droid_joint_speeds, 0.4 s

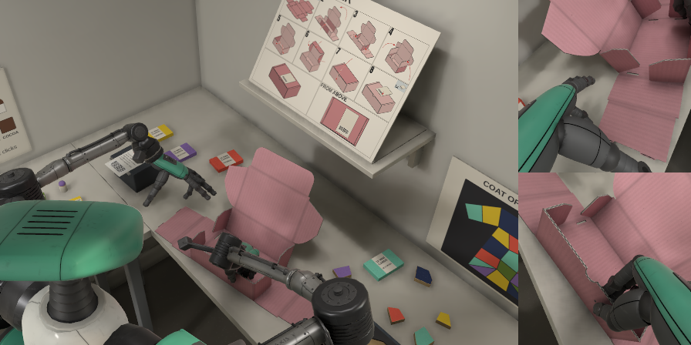R joints 106 31 -113 115 54 -60 79, 459 -3 847, -8 -3 -100, 94 32 -8, 0, tips 16 40 124, 21 53 127, 5 48 123, -11 42 118, -27 49 109. L joints 72 53 -63 69 106 -73 -37, 563 280 859, -27 -13 -95, -64 76 8, 96, tips 50 29 111, 25 -136 105, 4 -153 102, -13 -75 122, -38 -123 85. Torso joints 223. Base. Camera -201 -534 1972, 60 42 -68, 57 -82 0

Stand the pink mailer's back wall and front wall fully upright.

[-0.02, -0.01, -0.01, -0.01, -0.02, 0.00, 0.01, 1.00, 0.016, 0.007, -0.007, 0.003, 0.007, 0.007, 0.000, 0.000, 0.000, -0.002, 0.007, 0.004, 0.000, 0.000, 0.000, 0.00, 0.00, 0.00, -0.01, 0.00, 0.00, 0.00, 0.00, -0.009, -0.001, 0.002, 0.002, -0.011, -0.011, 0.000, 0.000, 0.000, 0.000, 0.028, 0.000, 0.007, 0.010, 0.015, 0.000, 0.000, 0.000, 0.000]
